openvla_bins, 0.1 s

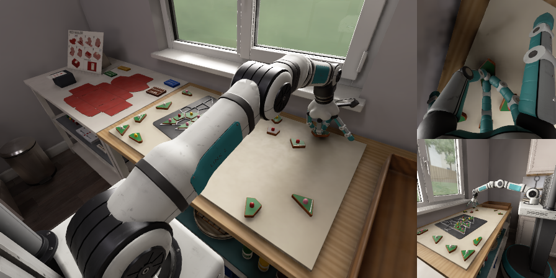R 457 -41 873, 29 68 68, -88 46 -9, 10, tips 0 -13 146, 107 -35 134, 8 11 146, -7 11 147, -107 -35 134. Base. Camera 613, -7 -77 -63

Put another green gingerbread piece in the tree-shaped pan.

107 124 128 130 148 145 0 128 128 128 128 128 128 128 128 128 128 128 128 128 128 128 128 128 128
